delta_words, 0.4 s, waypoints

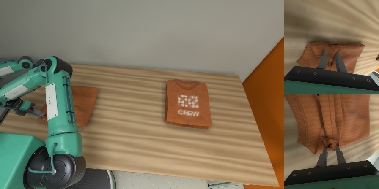R -600 815 405, 48 88 -4, 88 -48 -7, 26. L -574 813 646, 50 86 -4, 86 -50 -8, 26. Base. Camera 884, 1 83 56, 100 -1 0

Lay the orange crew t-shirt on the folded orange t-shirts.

R right 26 up 55 near 2 tipleft 9 L right 26 up 54 near 4 tipaway 1 tipleft 9 B500500500
